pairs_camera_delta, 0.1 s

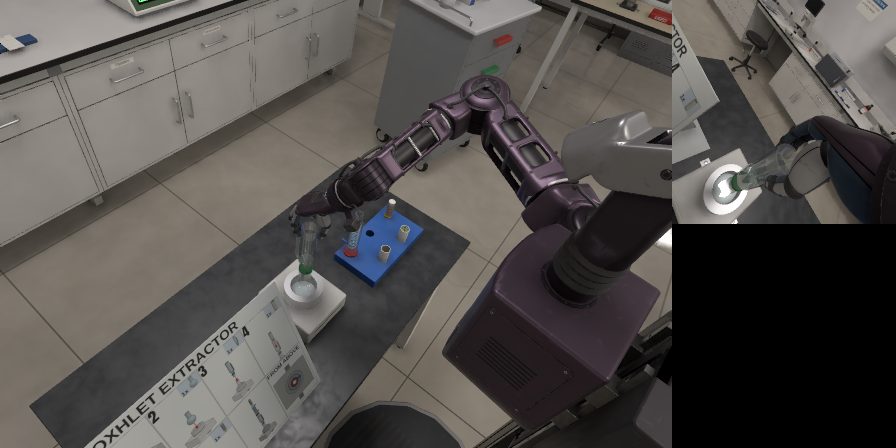R -55 17 901, -11 65 75, -96 -27 9, 30, tips 13 17 105, 21 60 106, 6 60 105, -8 33 50, -18 33 45. Base. Camera 1709, 12 -65 -75

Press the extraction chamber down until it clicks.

position x=+0 y=-3 z=-3 rotation rx=+0.1 ry=-0.1 rz=+0.0 grip=-15 thumb thumb_x=+2 thumb_y=+22 thumb_z=-6 index index_x=-2 index_y=-13 index_z=-3 middle middle_x=+0 middle_y=-10 middle_z=-3 ring ring_x=+0 ring_y=+1 ring_z=-2 little little_x=+0 little_y=+1 little_z=-1 | base forward=+0 left=+0 turn_left=+0.0
